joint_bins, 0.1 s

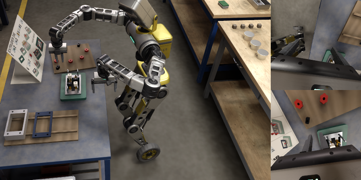R joints 94 28 -95 70 -85 88 -35, 548 -165 121, 0 1 -100, -97 22 0, 24. L joints 112 63 -101 122 104 -93 136, 360 242 181, 0 0 -100, 98 -21 0, 110. Torso joints 412. Base. Camera 646 1340 1320, -28 -65 -71, -94 34 6

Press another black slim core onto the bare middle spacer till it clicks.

126 130 127 121 127 127 146 55 128 128 128 128 128 128 128 254 128 128 128 128
